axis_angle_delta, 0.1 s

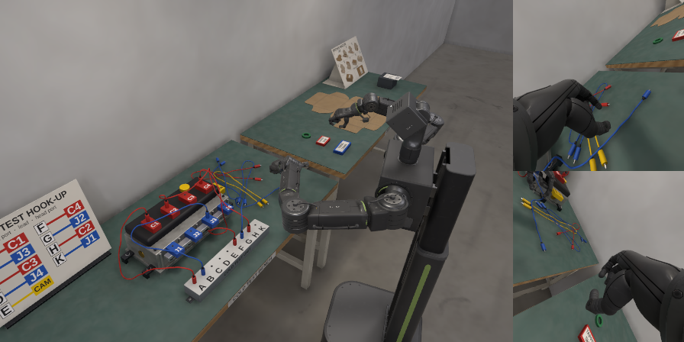R 382 -430 236, 30 -12 -95, 92 29 25, 14, tips 14 21 91, 14 58 91, 5 36 62, -8 34 55, -18 33 50. L 542 -81 138, 8 -30 -95, -76 60 -25, 15, tips 12 -20 104, 13 -59 106, 5 -36 62, -9 -34 55, -18 -33 50. Base. Camera 133 1248 1137, 30 -76 -58, -93 -37 1

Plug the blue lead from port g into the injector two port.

right position: 0.0 0.0 0.0; gripper: 1.4; thumb: 0.0 0.0 0.0; index: 0.0 0.0 0.0; middle: 0.0 0.0 0.0; ring: 0.0 0.1 0.0; little: 0.0 0.0 0.0
left position: 0.6 -5.9 -2.0; rotation: -0.40 0.66 0.64 12.5; thumb: 0.0 0.0 0.0; index: 0.0 0.0 0.0; middle: 0.0 0.0 0.0; ring: 0.0 0.0 0.0; little: 0.1 0.0 -0.1
base: 0.0 0.0 0.0
